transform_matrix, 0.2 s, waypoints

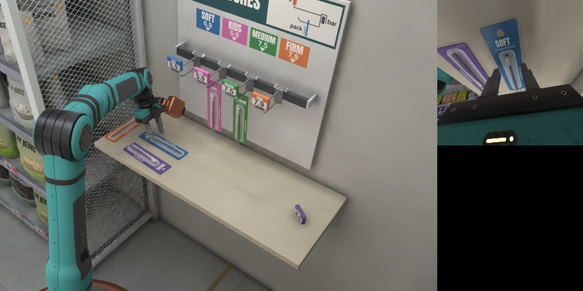R 585 409 37, 9 -32 -94, 96 29 0, 42. Camera -11 -777 1111, 46 60 -65, 82 -58 4
matrix: -0.272 0.958 0.093 0.585 0.904 0.287 -0.316 0.409 -0.329 -0.002 -0.944 0.037; gripper: 0.042

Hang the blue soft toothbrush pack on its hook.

matrix: -0.272 0.958 0.093 0.585 0.904 0.287 -0.315 0.405 -0.329 -0.001 -0.944 0.020
